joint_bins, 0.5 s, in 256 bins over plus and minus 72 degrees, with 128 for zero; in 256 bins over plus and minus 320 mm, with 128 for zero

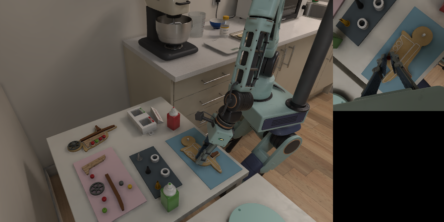R joints -42 23 2 137 -61 21 -60, 355 192 37, 32 -11 -94, -32 -95 0, 14. Torso joints 282. Base. Camera 631 734 703, -21 -77 -60, -96 27 -1

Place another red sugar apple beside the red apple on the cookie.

131 125 131 128 133 130 123 54 128 128 128 128
